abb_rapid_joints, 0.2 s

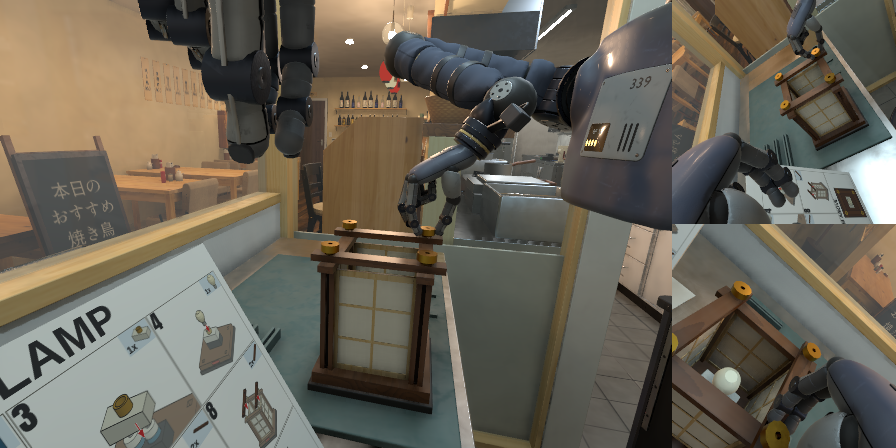R joints 108 17 -110 140 61 -92 131, 358 -43 239, 0 0 -100, 99 -11 0, 18, tips 15 28 124, 24 61 126, 6 61 125, -10 43 56, -22 42 51. L joints 88 60 -65 72 119 -102 -69, 521 370 384, 0 0 -100, 0 100 0, 20, tips 15 -29 124, 24 -65 125, 6 -64 125, -10 -40 66, -21 -39 60. Torso joints 760. Base. Camera 482 520 380, 4 -97 -24, -100 -5 2
T_ROB_R: MoveAbsJ [107.7,17.4,-110.1,140.2,60.7,-91.7,131.5], vmax, fine, tool0;
T_ROB_R: g_MoveTo 17.9;
T_ROB_R: Set_thumb [14.6,28.1,124.3];
T_ROB_R: Set_index [24.2,61.4,125.9];
T_ROB_R: Set_middle [6.4,60.5,125.0];
T_ROB_R: Set_ring [-10.4,43.0,55.9];
T_ROB_R: Set_little [-22.0,41.7,50.6];
T_ROB_L: MoveAbsJ [88.4,60.4,-64.7,71.9,118.8,-102.3,-68.9], vmax, fine, tool0;
T_ROB_L: g_MoveTo 20.2;
T_ROB_L: Set_thumb [14.8,-29.2,124.1];
T_ROB_L: Set_index [23.6,-64.6,125.2];
T_ROB_L: Set_middle [6.5,-64.2,125.1];
T_ROB_L: Set_ring [-9.8,-40.3,66.1];
T_ROB_L: Set_little [-21.4,-39.1,59.6];
Set_torso [759.8];
Set_base [0.0,0.0,0.0];

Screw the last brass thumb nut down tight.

T_ROB_R: MoveAbsJ [107.6,17.3,-110.0,140.1,60.9,-91.8,131.4], vmax, fine, tool0;
T_ROB_R: g_MoveTo 21.9;
T_ROB_R: Set_thumb [14.5,25.7,124.4];
T_ROB_R: Set_index [24.3,64.5,125.9];
T_ROB_R: Set_middle [6.4,63.6,125.1];
T_ROB_R: Set_ring [-10.7,42.5,55.6];
T_ROB_R: Set_little [-21.6,41.7,50.5];
T_ROB_L: MoveAbsJ [88.4,60.4,-64.7,71.8,118.8,-102.3,-69.0], vmax, fine, tool0;
T_ROB_L: g_MoveTo 20.4;
T_ROB_L: Set_thumb [14.7,-29.1,124.5];
T_ROB_L: Set_index [23.3,-64.5,125.7];
T_ROB_L: Set_middle [6.5,-64.1,125.1];
T_ROB_L: Set_ring [-9.9,-40.2,65.3];
T_ROB_L: Set_little [-20.8,-39.2,59.1];
